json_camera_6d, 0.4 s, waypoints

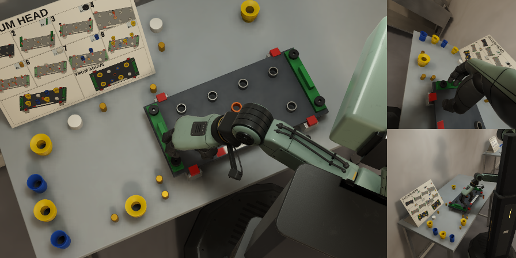R -6 57 1333, -1 32 95, -98 -21 6, 51, tips 19 21 148, 31 91 150, 8 91 149, -13 49 79. Base. Camera 2245, 1 -33 -94
{"arm": {"position": [-0.006, 0.057, 1.333], "rotation": [-0.215, 0.924, -0.315, -0.977, -0.206, 0.062], "gripper": 0.051, "thumb": [0.019, 0.021, 0.148], "index": [0.031, 0.091, 0.150], "middle": [0.008, 0.091, 0.149], "ring": [-0.013, 0.049, 0.079]}, "base": [0.000, 0.000, 0.000]}

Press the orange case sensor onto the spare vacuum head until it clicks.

{"arm": {"position": [-0.005, 0.057, 1.333], "rotation": [-0.216, 0.924, -0.315, -0.976, -0.207, 0.062], "gripper": 0.060, "thumb": [0.019, 0.003, 0.150], "index": [0.025, 0.109, 0.152], "middle": [0.006, 0.062, 0.128], "ring": [-0.013, 0.049, 0.079]}, "base": [0.000, 0.000, 0.000]}
